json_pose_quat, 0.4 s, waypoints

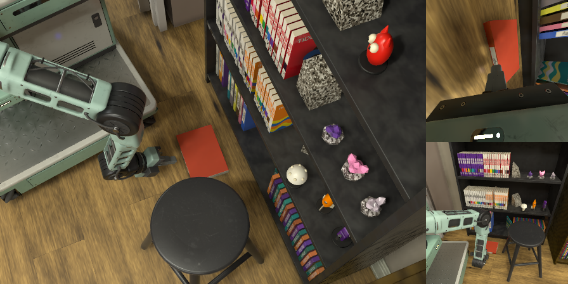R 458 245 50, 12 78 -62, 10 61 79, 0. Camera 1037 38 1610, -33 21 -92, 52 85 0
{"arm": {"position": [0.458, 0.245, 0.050], "rotation": [0.033, 0.074, 0.896, 0.437], "gripper": 0.000}}

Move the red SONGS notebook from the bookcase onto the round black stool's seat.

{"arm": {"position": [0.458, 0.246, 0.047]}}
